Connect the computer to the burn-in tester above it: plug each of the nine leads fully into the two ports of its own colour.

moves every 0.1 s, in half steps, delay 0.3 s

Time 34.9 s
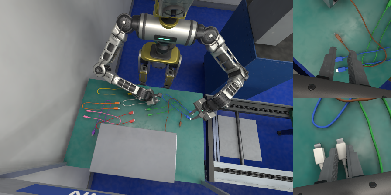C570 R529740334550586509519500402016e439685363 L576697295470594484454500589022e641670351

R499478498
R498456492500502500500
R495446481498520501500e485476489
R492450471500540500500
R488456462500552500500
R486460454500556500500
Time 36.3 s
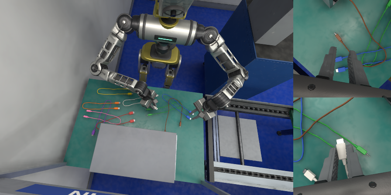C570 R521719312540586470441500420016e436681361 L576697295470594484454500589022e641670351

R477508442500556500500
R476516446500556500500
R477524450500556500500
R480532456498554501500
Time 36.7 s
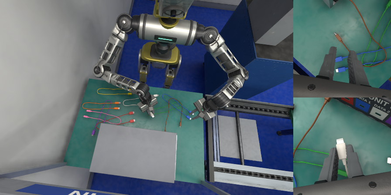C570 R516718299524587456413500451016e442683358 L576697295470594484454500589022e641670351

R484538463498552501500e541514491
R486540471500548500500
R490538476500534500500
R495530483500518500500
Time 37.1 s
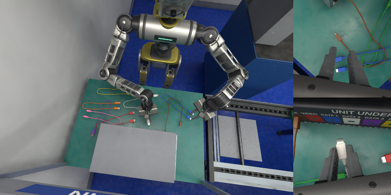C570 R511724288505587450400500490016e451686356 L576697295470594484454500589022e641670351

R497516490
hold
hold
hold
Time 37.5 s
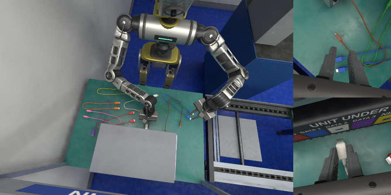C570 R510731284494587451401500512016e456688355 L576697295470594484454500589022e641670351

R498500492
R498500484498500499500
R499500482
R498500484
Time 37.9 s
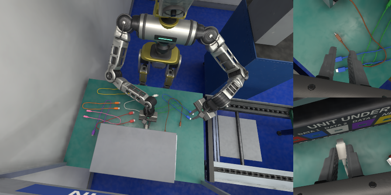C570 R509731283494587450401500512016e456688355 L576697295470594484454500589022e641670351

R498500486
R498500486
R498500484
R498500476
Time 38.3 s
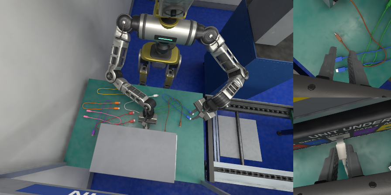C570 R509731279495586450401501512016e457687354 L576697295470594484454500589022e641670351

R496500470
R495500466
R496500470
R498500476
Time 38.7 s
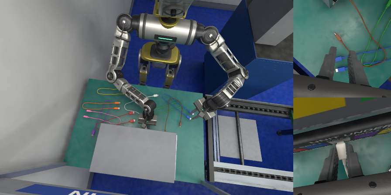C570 R509731278494587451401500512016e459686353 L576697295470594484454500589022e641670351

R498500486
R499500496
R501500502
R502500506
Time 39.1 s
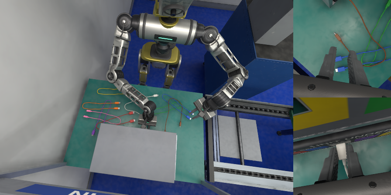C570 R509731277494587451401500512016e459686353 L576697295470594484454500589022e641670351

hold
hold
R502498506500500500511
hold
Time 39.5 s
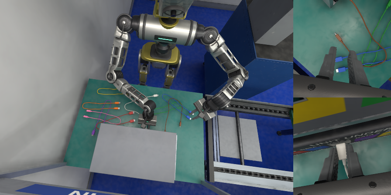C570 R509732277495586449401501512016e458687354 L576697295470594484454500589022e641670351

hold
R500502500
R501498502 L504500499
R505484511 L524500496
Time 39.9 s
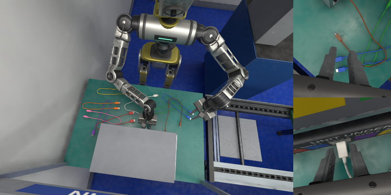C570 R509731278495586449401501512027e458687354 L576697295470594484454500589022e641670351

R512466524500498500500e491492496 L548500494
R538456534498486501500e492490494 L568500491
R562454542498472501500 L578500490
R581460543496462501500 L568500491
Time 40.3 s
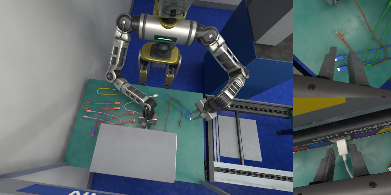C570 R510728281495586449401501511027e457686354 L581697294470594484454500589022e643669353

R591468541496460499503 L550500493
R597480539496458499500 L526500495
R599486539496458499500
R600492536496460499500 L500500500
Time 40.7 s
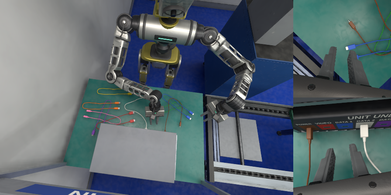C570 R526719290508584447401500486030e459685352 L595697292469594484455500589022e649665359

R602496536495460497500e540494488
R602504536495458497500
R600512536495458497503
R597526533497460497500
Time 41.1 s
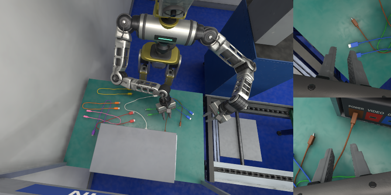C570 R548717298525582449410500457030e468685350 L596697292470594484455500589022e649664360

R592536530497460497500
R583548524497462497500
R570554517497464497500
R549550506497476497500
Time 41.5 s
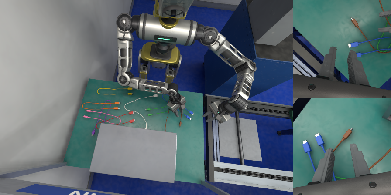C570 R569722305541580457427500431030e478686349 L596697292470594484454500589022e649664360

R527538499499488498500
R510520497
hold
R500500500
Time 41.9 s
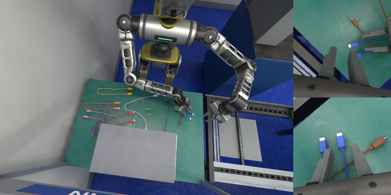C570 R581732306549579464441500419033e486687351 L596697292470594484454500589022e649664360

hold
R501502498
R507510494
R514520490501500502500
R518526489
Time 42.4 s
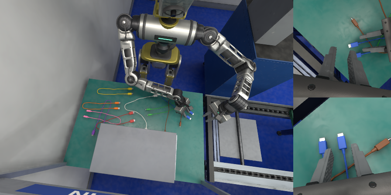C570 R581733306550579464442500419033e486687351 L596697292470594484454500589022e649664360

R518526489502500501500
R512522491
R509514494
R505508497
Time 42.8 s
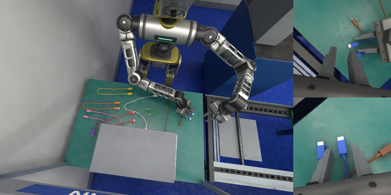C570 R585738304549580465442500419033e492687352 L596697292470594484454500589022e649664360

hold
hold
R498500501500500500467
hold
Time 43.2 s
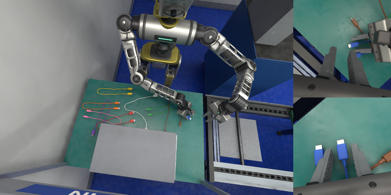C570 R586740303549580465442500419033e494686353 L596697292470594484454500589022e649664360

R500500500
hold
hold
hold
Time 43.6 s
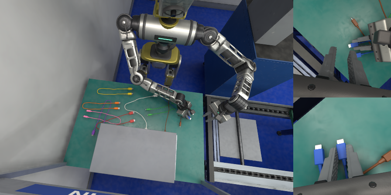C570 R586740303549580465442500419016e494686353 L596697292470594484454500589022e649664360

R498478499e491488488
R491456496500502500500
R473438492500514500500
R455428487500528500500
R435432480498538501500
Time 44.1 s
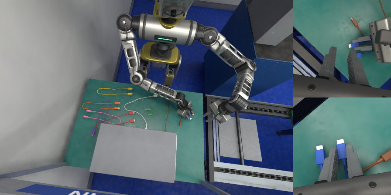C570 R585735303549580465441500419016e492685351 L596697292470594484454500589022e649664360

R420442477498540501500
R409454474500542500500
R404464473500542500500
R402476474500542500500e447502501
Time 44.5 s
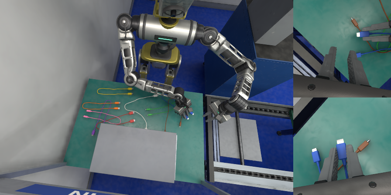C570 R572721299538580453423500436016e483684348 L596697292470594484454500589022e649664360

R398486475498542501500e448502505
R398496473498542501500e449506509
R398508473500540500500
R402524472500540500500
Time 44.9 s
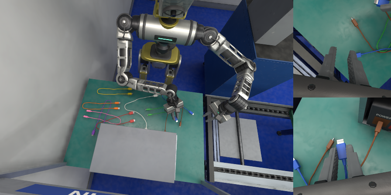C570 R550715294522579443407500463016e471684349 L596697292470594484454500589022e649664360

R408536470498540501500
R425552472498540501500
R441558472500536500500
R465550478500522500500
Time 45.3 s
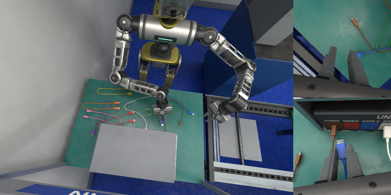C570 R529720288505579439400500493016e463687353 L596697292470594484454500589022e649664360

R485536483498510501500
R496520491
hold
R500500500
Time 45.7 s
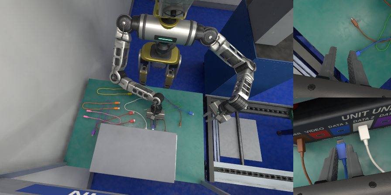C570 R520730283493579439401500511016e463691355 L596697292470594484454500589022e649664360

hold
R499500498
R498500492502502499500
R498500484e504488491
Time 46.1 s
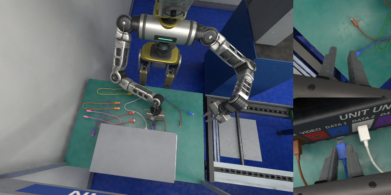C570 R520731282493578438401500511016e464691355 L596697292470594484454500589022e649664360

R497500482
R498502484
R498500486
R498498486
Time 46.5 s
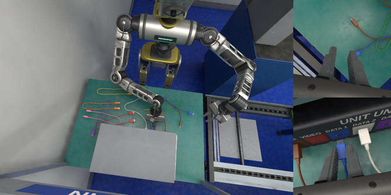C570 R520731279493579439401500512016e464689354 L596697292470594484454500589022e649664360

R498500484
R498500478
R497500472
R496500468
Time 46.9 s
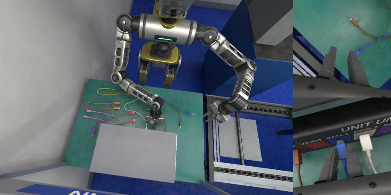C570 R519731277493579440401500512016e465688353 L596697292470594484454500589022e649664360

hold
hold
R498500484
R499500496
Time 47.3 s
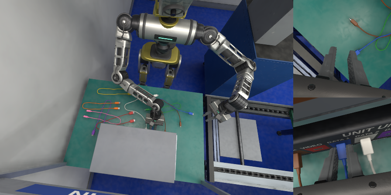C570 R519731276493580441401500512016e466688352 L596697293470594484455500589022e649664360

R501500502
R501500504
R502500506
hold
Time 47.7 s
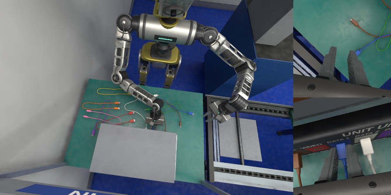C570 R519731276493580440401500512016e466688353 L596697292470594484454500589022e649664360

hold
R502500506500500500511
hold
hold
hold
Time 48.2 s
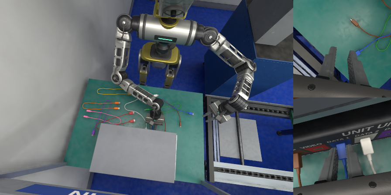C570 R519731276493579439401500512016e465689353 L596697292470594484454500589022e649664360

R498490507
R494474518
R478458528502510499500
R452450537502526499500e469494502
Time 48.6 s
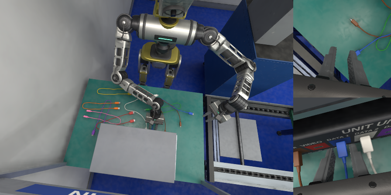C570 R519731277493579439401500512027e465689354 L596697292470594484454500589022e649664360

R428450539504540499500
R408458536504546499500
R399468534504548499500
R396476531504548499500
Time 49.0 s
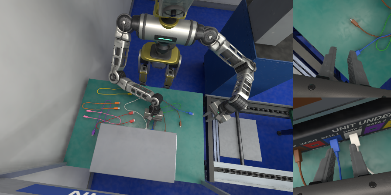C570 R512722284486579441403501524027e459688355 L596697292470594484455500589022e649664360

R396482529504548499500e461498518
R394486529504548499500e459496519
R394488529504548499500e460498521
R395492527503546497500e462498522
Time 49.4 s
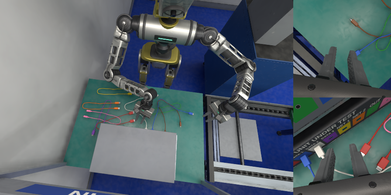C570 R491715291468581451417501556027e450688359 L596697292470594484454500589022e649664360

R397494527503546497500e460494523
R395496527503546497500e447476518
R395498527501548498500e438458514
R397498527501548498500e440456516
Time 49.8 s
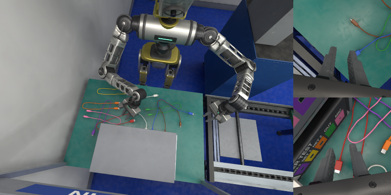C570 R468713297455583467441501581027e442688364 L596697292470594484454500589022e649664360

R400500528501546496500e450468521
R400502528501546496500e459480527
R401506526501544496500e470486526
R407512524501542496500e477492524
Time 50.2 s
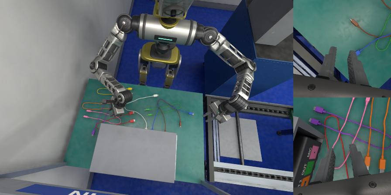C570 R446712303449585486473500596027e429680368 L596697292470594484454500589022e649664360

R424518520501534498500e484496519
R449522511500520500500
R474518505500508500500
R490508503
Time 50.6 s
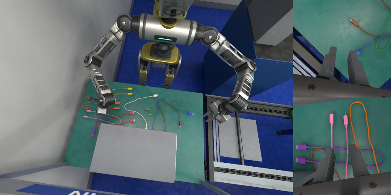C570 R425714309450587503506500600027e424678373 L596697292470594484454500589022e649664360

hold
hold
hold
hold
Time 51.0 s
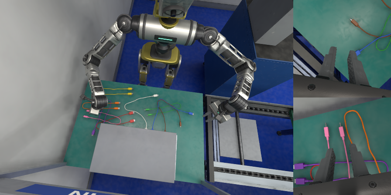C570 R420717310451587506512500599027e423678374 L596697292470594484454500589022e649664360

R516490500499486502500 L486502510501486498500
R532480498499470504500 L469506523504470493500
R547470498500454508500 L452510529508456490500
R559464497500446508500 L439510528510448489503
R565462498498442509500 L432508526512444489500
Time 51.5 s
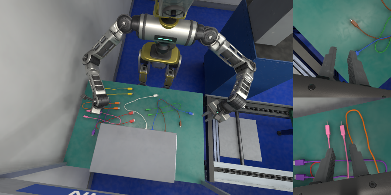C570 R424715310449586500501501600027e422678375 L593698294474595483445500584022e649665359

R565462498498442509500 L432508524512444491504
R567462497498442509500e488482501 L429510522513442493500e444514442
R567462497496442507500 L429512520515442494500e447492439
R567462497495442505500 L428510517515442494500e445480438
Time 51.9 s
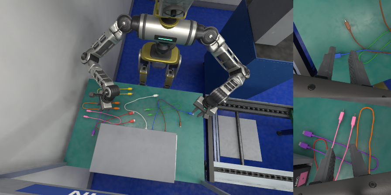C570 R437707309448582477460500592027e420676376 L579700300488598483417500556026e639671350

R565464498495444505500 L425512515515442496500e441478441
R553472499495456505500 L425512513514442498503e443474447
R539480498497468503500 L424512511515442500500e444470452
R520490499498484501500 L424514509515442502500e444472459
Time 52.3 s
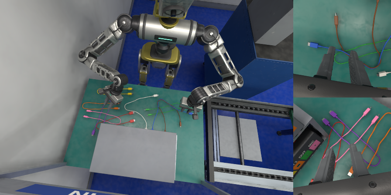C570 R450700309457579456428500570027e419673377 L565702304498599489402500521026e630670340

L423516507516444504500e440492468
L423516505514444507500e437512479
L420516504514442507500
L422518502513442509503
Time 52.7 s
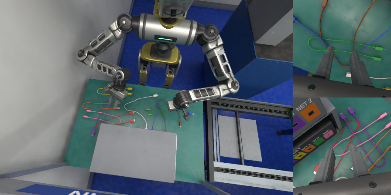C570 R457696309465576446416500554027e418671377 L547705306500600501404500473029e614664328

L421520500513444509500
R500500500 L420522496511444510500
L422524493509442512500
L423526489507442513500
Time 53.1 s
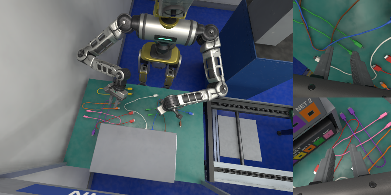C570 R457696309465577446416500554027e418671377 L529709307492599510423500436032e600669326

L423528489508444514500
L424530487506444515503
L427532482504442515500e466522511
L430536477502442514500
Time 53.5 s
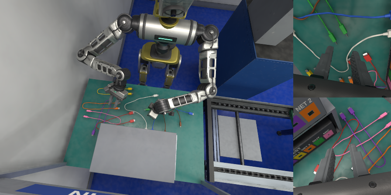C570 R457696309465577446416500554027e418671377 L512715305478597511457501410032e589674327

L434540476500444515500
L440544474498446515500
L449544472496450516500
L463540477497464511500
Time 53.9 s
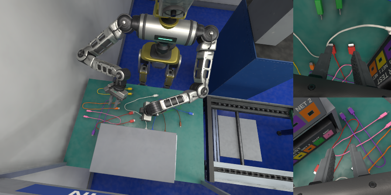C570 R457696309465577446416500555027e418671377 L497723300465594501499501400035e581680330

L476532486497480505500
L488518493499492502500
hold
hold
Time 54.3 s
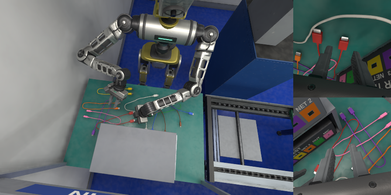C570 R457696309465577446416500554027e418671376 L488731296460591490526500403035e575684335

L502500499
hold
hold
L496512499502498499493
L491526496504498501500
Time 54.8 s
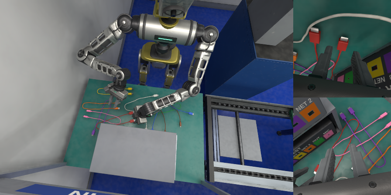C570 R457696309465577446416500554027e418671377 L488732296459591489527500404035e574685335

L487530497505498503500
L489528497
L491524498502500501500
L493516498502500499500
